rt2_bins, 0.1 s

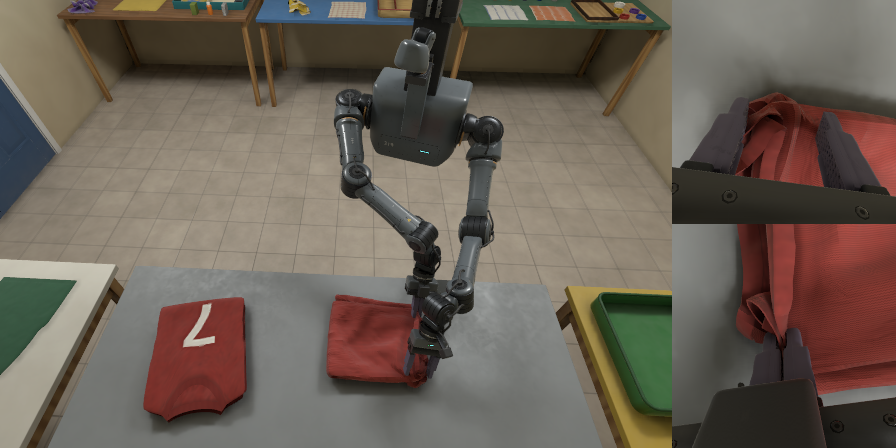R 588 187 804, 57 10 -81, 29 -95 9, 7. L 784 230 839, 55 -1 -83, 29 -93 20, 59. Base. Camera 1214 143 1937, -60 -23 -76, -35 94 0

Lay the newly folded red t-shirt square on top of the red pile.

0 128 128 128 128 128 128 243 127 130 128 131 130 128 76 128 128 128
